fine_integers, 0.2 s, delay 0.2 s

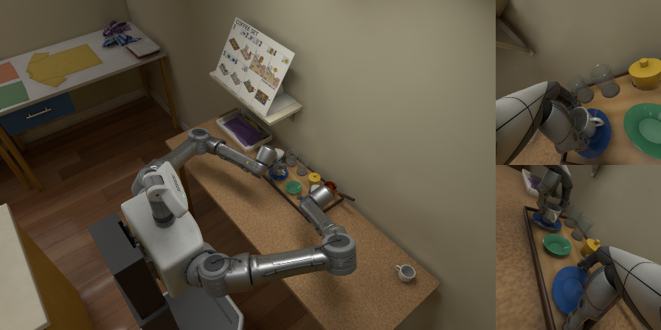R 695 -80 30, -4 6 -100, 76 65 1, 104, tips 9 -10 133, 26 113 135, 7 113 135, -11 44 71. L 702 156 63, 6 3 -100, -90 -43 -7, 46, tips 13 -18 134, 26 -80 136, 7 -81 136, -11 -47 60. Base. Camera -116 -690 1360, 40 54 -74, 79 -61 -1
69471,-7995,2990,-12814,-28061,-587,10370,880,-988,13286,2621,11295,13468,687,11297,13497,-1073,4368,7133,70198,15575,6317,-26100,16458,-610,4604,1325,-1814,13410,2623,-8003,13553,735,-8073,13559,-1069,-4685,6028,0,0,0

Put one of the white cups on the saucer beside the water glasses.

69474,-7998,2988,-12815,-28060,-583,10370,871,-1043,13279,2613,11299,13497,691,11289,13499,-1075,4373,7079,70180,15505,5849,-26101,16464,-607,3137,1524,-3710,13109,2497,-7169,13422,724,-7233,13347,-1068,-4693,6030,10,-18,0
